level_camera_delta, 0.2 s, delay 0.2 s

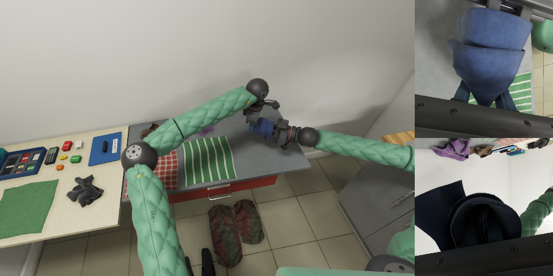R 180 702 662, -94 -4 33, -34 6 -94, 12. L 153 717 674, 0 100 0, -33 0 -94, 34. Base. Camera 1645, -6 75 65, 100 7 0

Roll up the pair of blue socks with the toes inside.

R500500501500500500501 L500500499500500500480 B500500500
